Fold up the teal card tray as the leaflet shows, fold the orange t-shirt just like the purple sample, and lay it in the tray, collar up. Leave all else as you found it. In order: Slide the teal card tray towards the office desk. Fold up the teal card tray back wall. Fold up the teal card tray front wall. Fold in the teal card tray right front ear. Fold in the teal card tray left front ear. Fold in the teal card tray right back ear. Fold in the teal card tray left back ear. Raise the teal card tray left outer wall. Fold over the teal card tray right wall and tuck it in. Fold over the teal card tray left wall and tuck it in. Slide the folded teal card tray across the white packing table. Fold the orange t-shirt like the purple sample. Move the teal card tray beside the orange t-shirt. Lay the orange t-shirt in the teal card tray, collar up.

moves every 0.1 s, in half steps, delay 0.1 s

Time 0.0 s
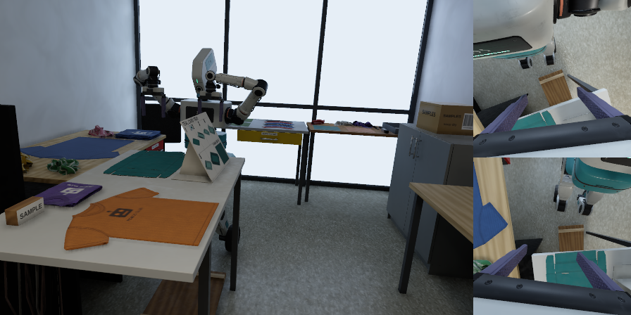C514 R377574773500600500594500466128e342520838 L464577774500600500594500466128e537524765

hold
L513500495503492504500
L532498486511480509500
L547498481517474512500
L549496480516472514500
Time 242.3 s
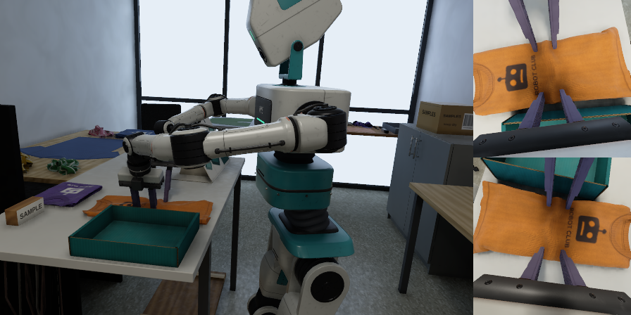C514 R433621544497596472400499508041e481538620 L431621511502596528600500491040e476544435

R502506502500500500490 L500506500500500498490
R502506502500500500490
R500506502500500500490 L500504500498500500500
R500506502502500498490
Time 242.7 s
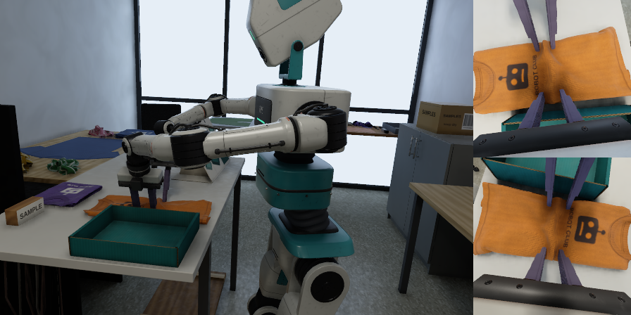C514 R433621544497596472400499508031e481538620 L431621511503596528600500491040e476545435

R502506502502500498490
R502506502500500500490 L500504500500500500490
R502506502500500500494 L500504500500500500490
R502506500500500498494 L500506500500500500490
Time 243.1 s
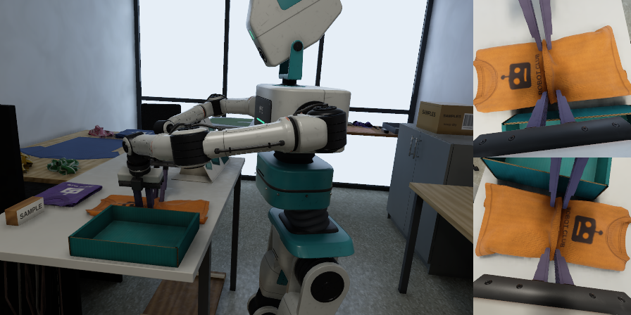C514 R433621544497596472400499508013e481538620 L431621511502596528600500491021e476544435

L500506500500500500490
L500504498500500498490
hold
L500506500
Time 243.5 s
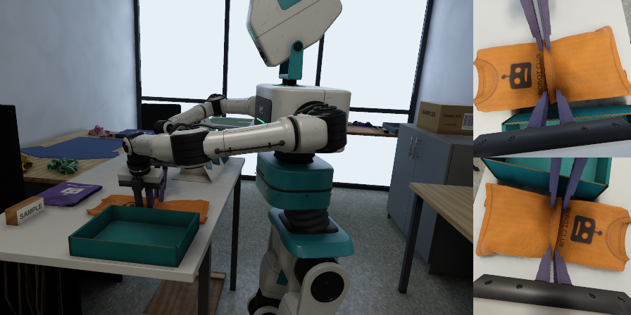C514 R433621544497596472400499508007e481538620 L431621511502596528600500491021e476544435

L500504500500500500494
L500504500500500500494
L500506500498500500494
L500506500498500500495
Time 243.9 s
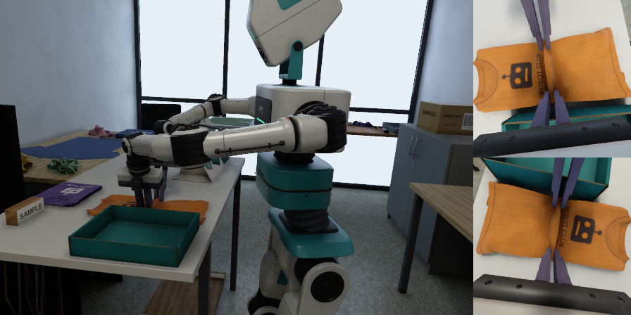C514 R433621544497596472400499508007e481538620 L431621511503596528600500491009e476545435

hold
hold
hold
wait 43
R498486502 L496486500
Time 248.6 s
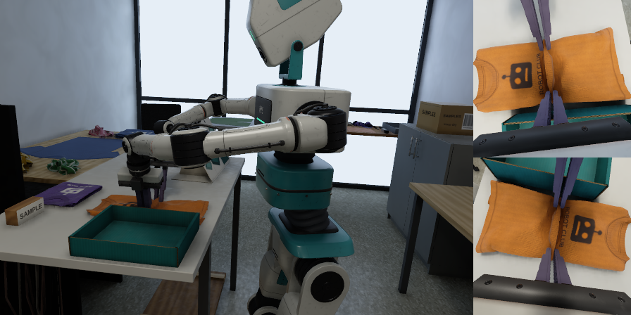C514 R433621544497596472400499508007e481538620 L431621511503596527600500491006e476544435

R494466503500502500500 L492466501500500500500
R490456503 L490454503
R490454501 L492452503
R490454501e498478500 L490456501500500502500
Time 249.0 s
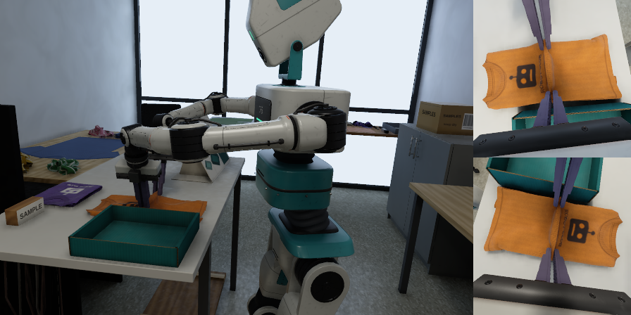C514 R432614545497596472400499509007e482537620 L429614511502596528600500491006e476541436

R490454501500500502500 L488456501
R490456501 L488456501
R490456503 L488456503
R488456503502500500500 L488456503500502502500
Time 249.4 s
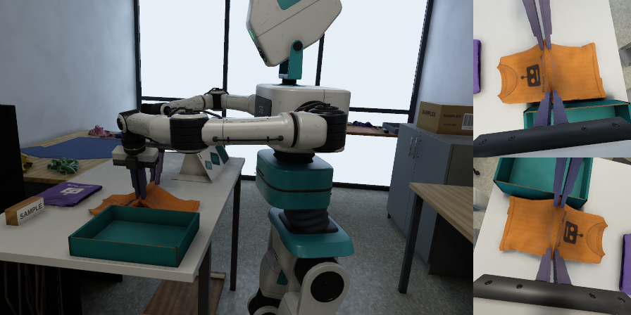C514 R430604545496596472400498509007e482533620 L426604512502596527600501491006e475536436

R488456501502500502500 L488456503
R488456501 L488456501502500502500
R490456503500500502500 L488456501502500502500
R490456503500502502500 L488456501500500502500
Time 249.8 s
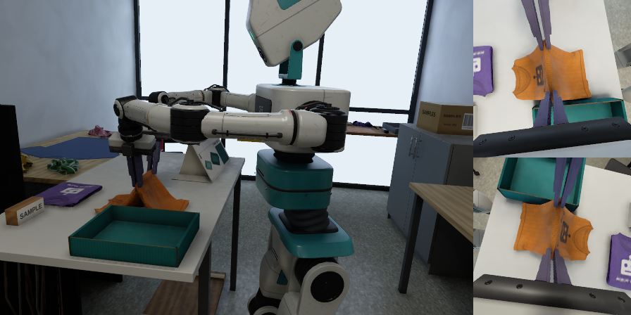C514 R427594545494596473400497509007e481530620 L424594512500596528600503490006e475531438

R488456503500502504500 L488456503500500504500
R488458503 L488456503
R490456501500500502500 L488456503500502502500
R490456501502500502500 L488458503500502502500
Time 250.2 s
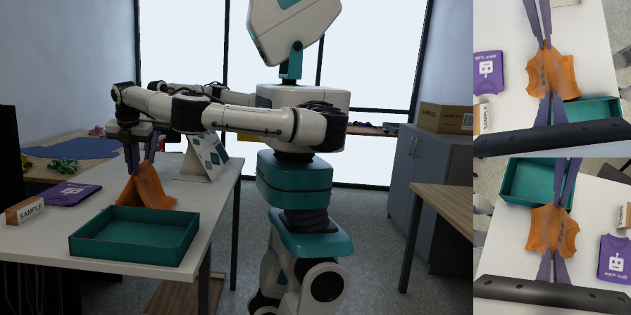C514 R424584546492596472401495510007e481527619 L421584512498596528599505490006e475526440

R490456501502502502500e497478494 L488456501500502504500
R490454501500502504500e500476496 L490456501
R492454503 L490454501502500504500
R492456503502500502500 L490456501
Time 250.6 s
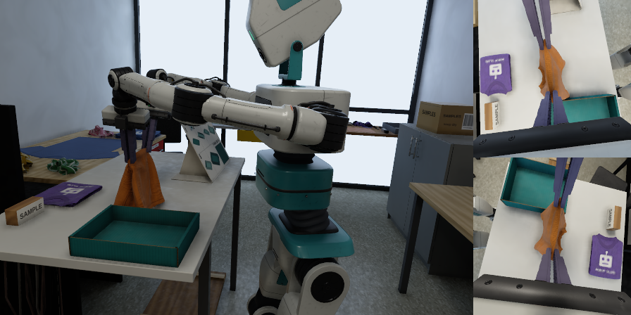C514 R422574546490596473401492511007e480522618 L418574513497596528599506489006e475521444

R492456499502500504500 L490456501500502504500
R494456499 L492456501
R494454499500502502500 L494454501502500502500
R494454499500502504500 L494454499502500504500
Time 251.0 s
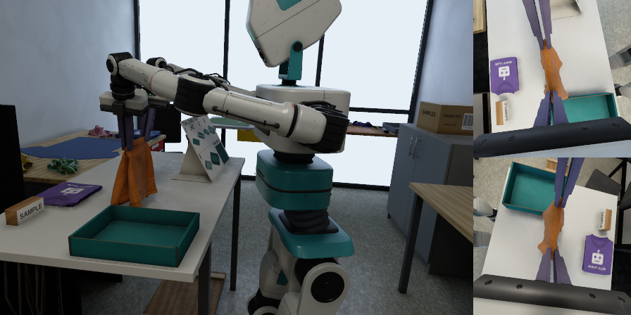C514 R421564546488596473401490511007e480519617 L416564513495596528599509488006e476516447

R496456498 L494454497
R498454498502500502500 L496454498500502504500
R498458500502502502500 L498458498
R498474500500502502500 L498474498
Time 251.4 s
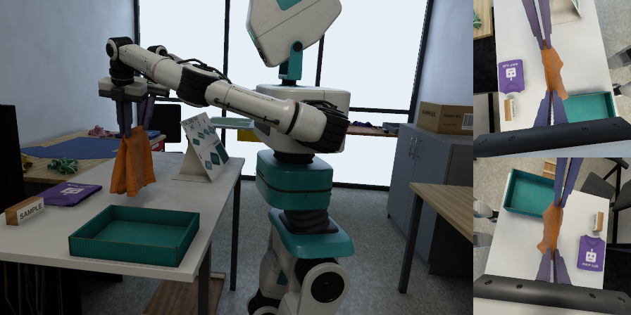C514 R420553546485595474401488512007e479515615 L415554513492595529599512487006e478511449

R500492500
hold
hold
hold
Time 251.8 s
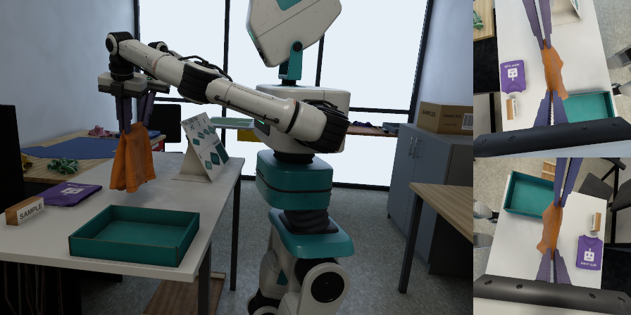C514 R420552546485595474402488513007e479514614 L415552512492595529599512487006e478509450

hold
hold
hold
hold
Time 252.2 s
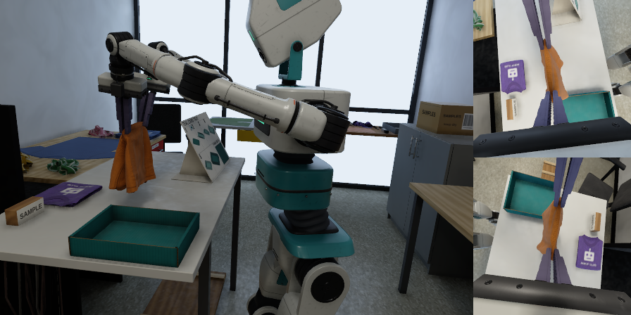C514 R420552546485595474402488513007e479514614 L415552512492595529599512487006e478510450

hold
hold
hold
hold
hold
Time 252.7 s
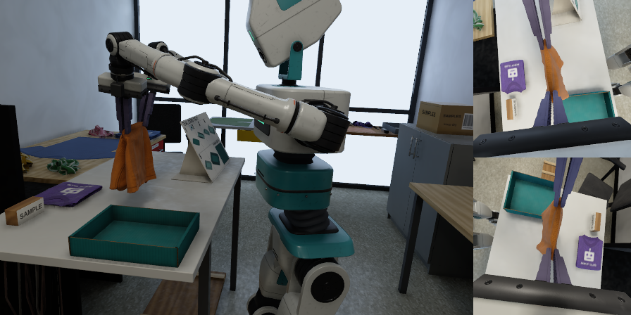C514 R420552546485595474402488513007e479514614 L415552512492595529599512487006e478510450

hold
hold
hold
R483500490501500506500 L481500490501500506500
R464498480503500512500 L464498482503500512500
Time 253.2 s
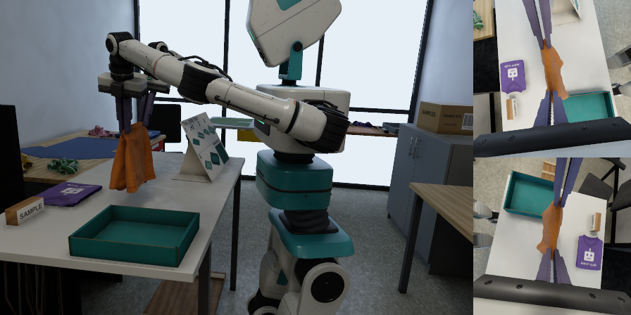C514 R420552546485595474402488513007e479514614 L415552512492595529599512487006e478510450

R459500475503500512500 L459500475503500512500
R461500475501500512500 L459500475501500512500
R463500475501500512500 L461500475501502512500
R465500474501502512500 L465502474501502512500
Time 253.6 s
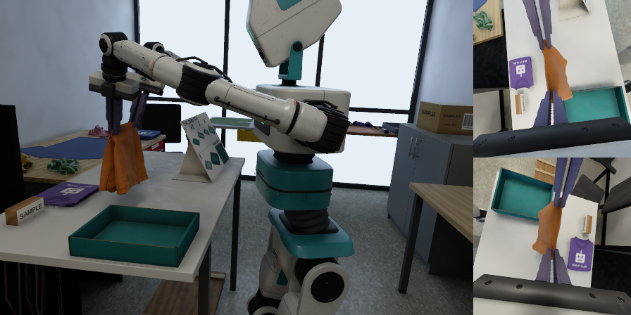C514 R412551541476594475403479512007e475513610 L407552508484594530597521488006e478510448

R467502470503502512500 L465502470503500512500
R470504466503500512500e487492478 L468502468503500510500
R472504466501500510500e487494478 L472504466501500510500
R472502466501500510500e487494476 L472506464501500510500
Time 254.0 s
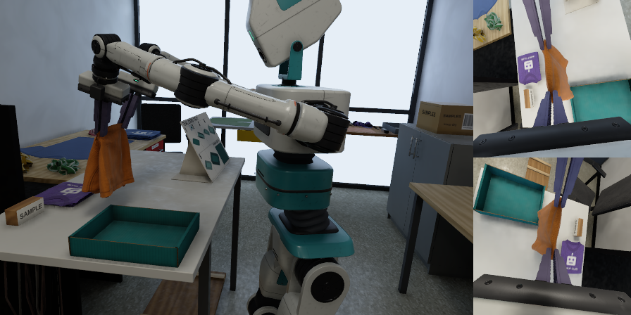C514 R404552534468592477405470513007e472512605 L399552501476592532595529487006e478511443

R474504465501500510500 L474506465501500510500
R474504463501500510500 L474506463501500510500
R476506465501500510500 L476506463501500508500
R478508463501500508500 L478506463501500508500
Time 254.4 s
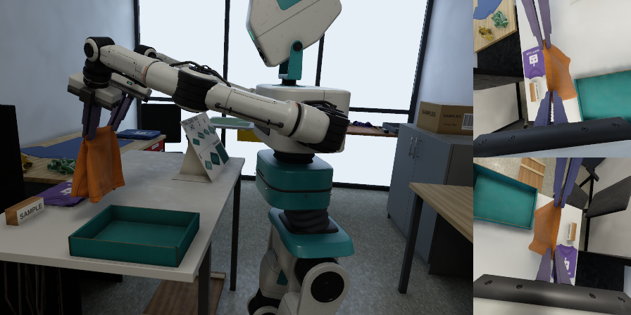C514 R398553526461589477408463512007e469512599 L394554493469590532592536487006e477513436

R483508462501500508500 L480508463501500508500
R483508462501500508500 L483510460501498506500
R486510462499500506500 L487510460501500506500
R489512460500500504500 L489512460
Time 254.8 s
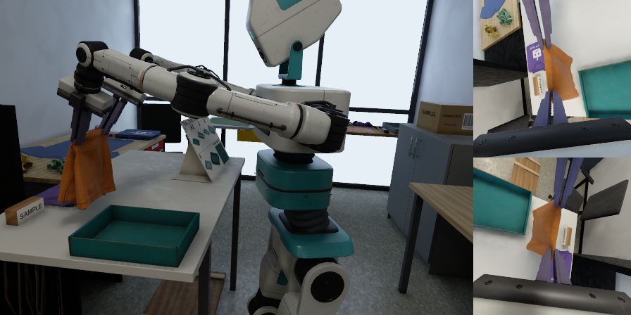C514 R394555518456587478410458512007e466512593 L389555485464587533590541488006e478515429

R489512460502500504500 L489512460502500504500
R489512458501500506500 L489512458
R491514459 L491514459500500504500
R490516463500500504500 L492516463500500504500
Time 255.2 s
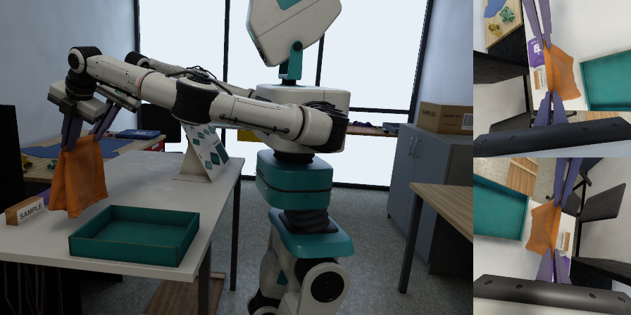C514 R391558509453586478412455512007e463512586 L387558476462586533589544488006e479518423

R492520463 L492520463
R494520463500500502500 L494522463500500502500
R496522465 L496524463
R498522468500500502500 L496522467
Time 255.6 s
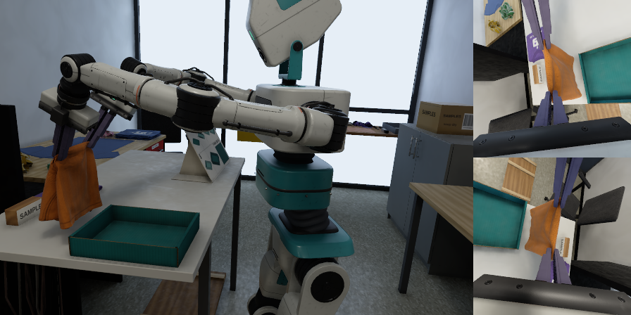C514 R390562500452585478412453512007e461514579 L385562467460585533588546488006e480521417

R498514482 L498514482
R501504494 L499504494
hold
hold
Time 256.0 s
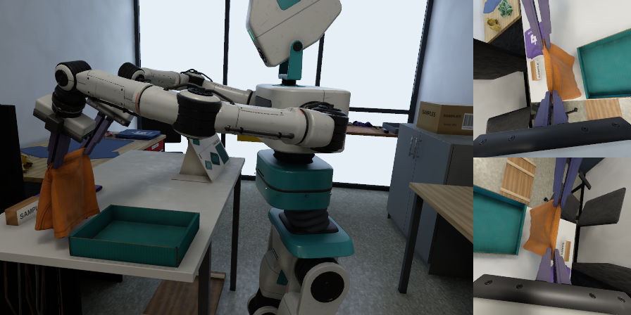C514 R389565496451585478413453512007e460515575 L385566463459585533588546488006e481523414

hold
hold
hold
hold
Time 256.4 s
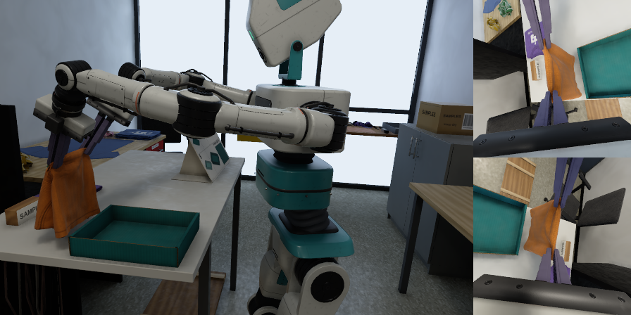C514 R390565496451584478413453512007e460515575 L385566463459585533588546488006e481523415

hold
hold
hold
hold
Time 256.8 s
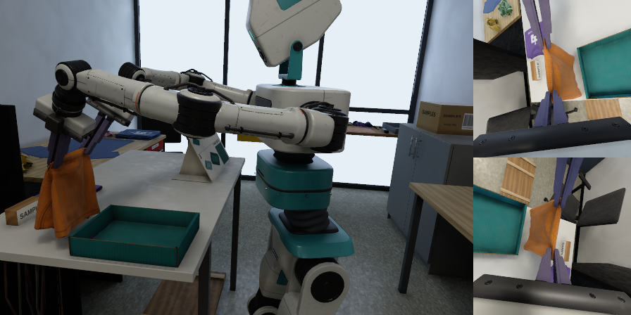C514 R390565496451584478413453512007e460515575 L385566463459585533588546488006e481523415

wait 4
R506514501 L508514499
R512528499 L514528500
R520528498 L520528498e514510469
R529522497 L527522497e518506464
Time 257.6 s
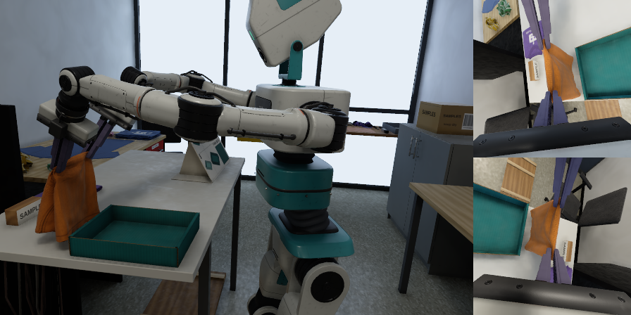C514 R391569496451584478413452512007e460516576 L387569463459585533588547488006e482524412

R533514496 L535514496502500500500e521502460
R537508496 L537508494502500502500e523500459
R539506495500500502500 L539504495e523504460
R539504495 L539504495
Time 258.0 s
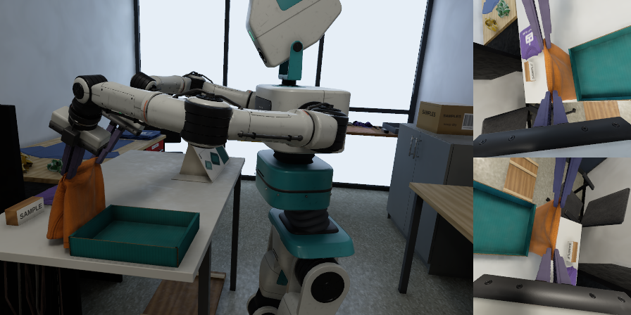C514 R399572495451584478413452512007e460517579 L394572462458584534587548489006e487525403

R539506497 L539506495500500500500
R537506496502500500500 L539506495500500502500
R537506494502500502500 L539506495
R539508493 L537506494
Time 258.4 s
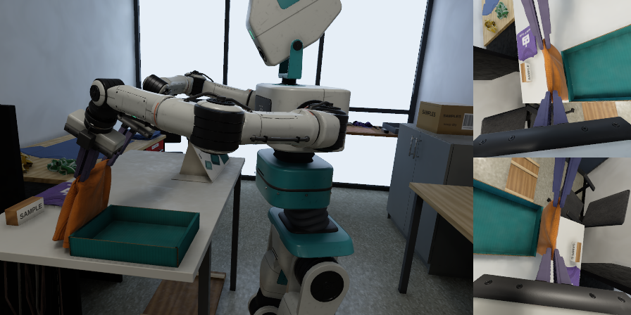C514 R407573494449584479414451512007e461516581 L403573461457584533586549489006e492526396

R537510494500500502500 L537510494502500502500
R537512496502500502500e502492498 L537512496
R537512496502500502500 L537514494500502502500
R535514494500500502500 L535514494500502502500
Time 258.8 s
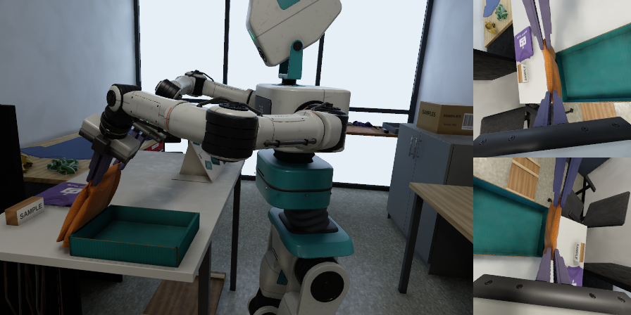C514 R416575493448583479415449512007e461515581 L411576460455583534586550489006e498527389

R535518494500500502500 L535516496500500502500
R533520494 L535520496500500502500
R533520496502500502500 L533520494502500502500
R533522496502500504500 L531520496502500502500
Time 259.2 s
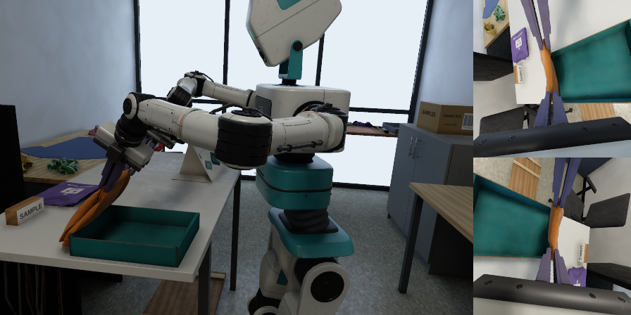C514 R423579492446582479416448512007e461516581 L419580459454582534584552488006e503529384

R531522496 L531522496e525502481
R531524496 L531524496500500502500
R531526496500500502500 L531524496
R529524495 L529524497
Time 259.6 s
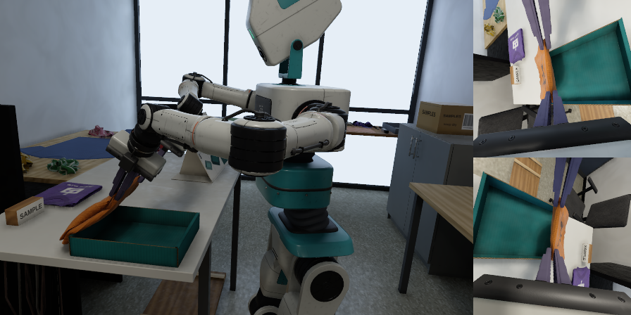C514 R430584491445581479417446511007e460517579 L426584458452581534584554489006e509530380

R516512498 L516514498
R504504500
hold
L500500500500500502500
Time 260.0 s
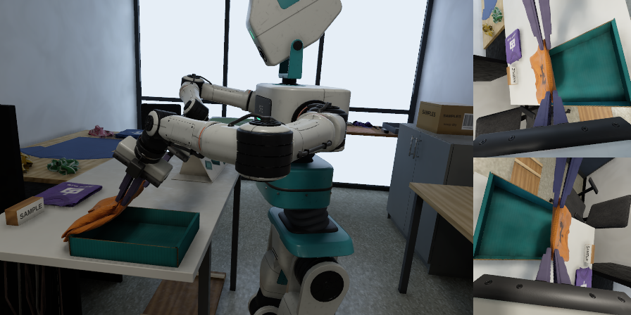C514 R433587490444580479417445511007e459519577 L429587457453581534584554489006e511532378

hold
hold
R500500500
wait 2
R515508496 L513508495
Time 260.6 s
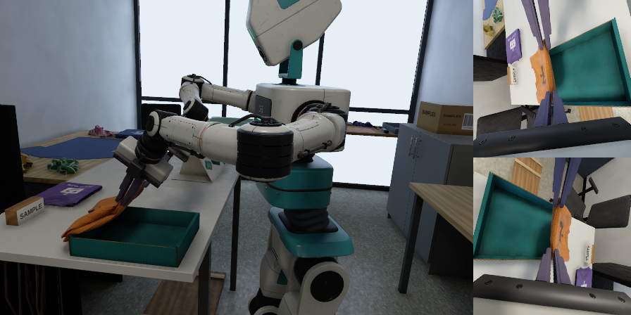C514 R433587490444580479417445512007e459519577 L429587457452581534583554489006e511532378

R527516491500498498500 L527516491500500498500
R531518490 L533518490500498498500
R531518492500498498500 L531518490500498498500
R531520494 L531520492498500496500
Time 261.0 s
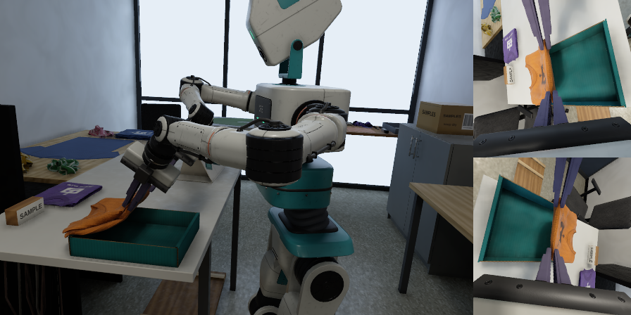C514 R439590489445581479416446511007e459520575 L434590456452581534584554490006e515533376

R531522492498498498500 L531522494498500496500
R529524493498498496500 L531522494498498496500
R527524495500500496500e498506486 L529522493
R527524495500500496500 L529524493500500496500
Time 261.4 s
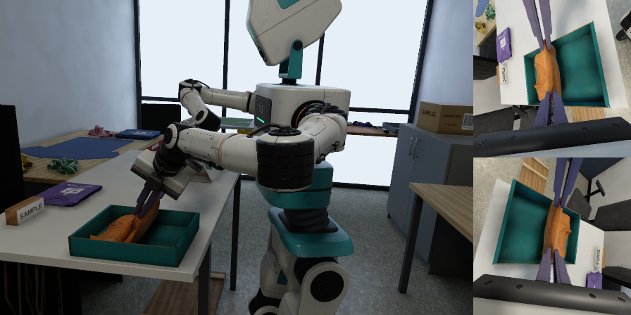C514 R445595487447582478415448510007e458523572 L441595454454583533585551490006e519534374

R527526493500498496500 L527526493500500496500
R525528495498498496500 L525528497500500496500
R523530497499500494500 L523530497499498494500
R520530498 L521530496e506502497
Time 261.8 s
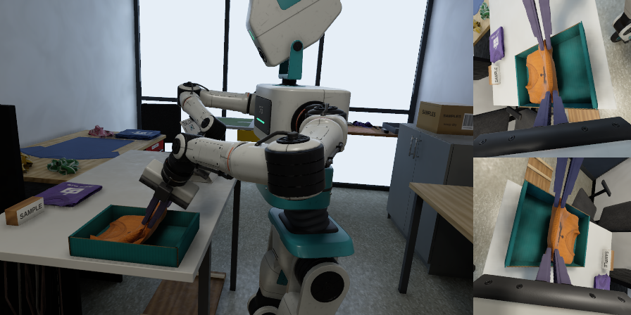C514 R451601486450584477413451510007e457526569 L447601453457584533587549490006e523536372

R518532498500500496500 L521532496498500496500e506502497
R519532496501500494500 L520532498501500494500e504504498
R517534496499500494500 L518534498499500494500e502506498
R514534498499498494500 L516534498499500494500e502510498
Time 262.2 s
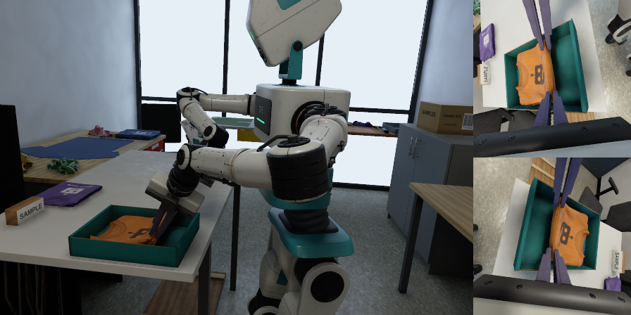C514 R455608485453585477412454510007e457530567 L451608452460586532589545491006e524537372

R514534500499498494500 L514534498499500494500
R514534498498500496500 L514536498499500494500
R514532498500500496500 L514534500
R508520499500500496500 L508520499500500498500
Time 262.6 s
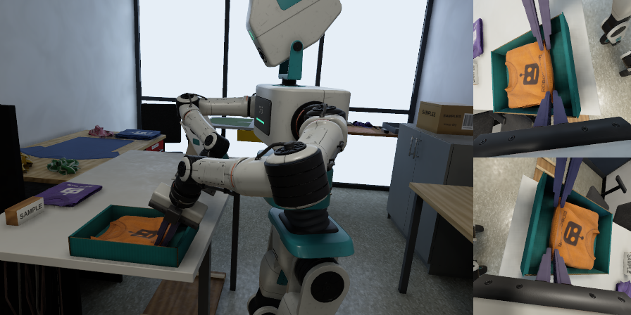C514 R458616485457587476410458510007e457535567 L455616452464588532591541490006e524540372

hold
hold
hold
hold
R504500500499500494500 L504502500499500492500
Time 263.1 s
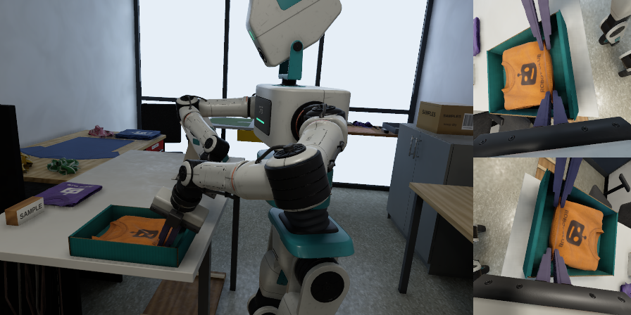C514 R459617485458588477409459510007e457537566 L455618452464588532591541490006e524541372

R506502501498500486500 L506502501498500486500
R506502503498500484500 L506502501498500484500
R508502503498500484500 L508502501498500482500
R510502501498500484500 L510502501498500482500
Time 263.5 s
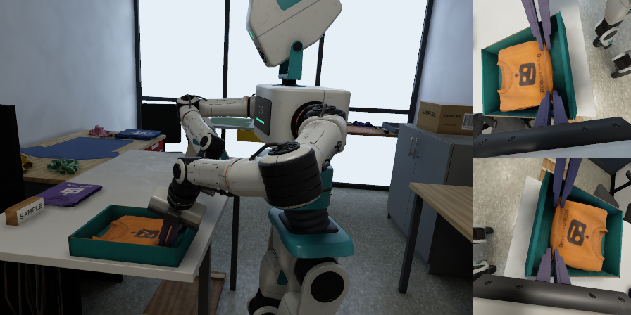C514 R460618485465590476406467510007e457537569 L456618452471591531594533490006e521540373

R508502501500500484500 L508502501498500484500
R504500500499500490500 L506502501
hold
hold
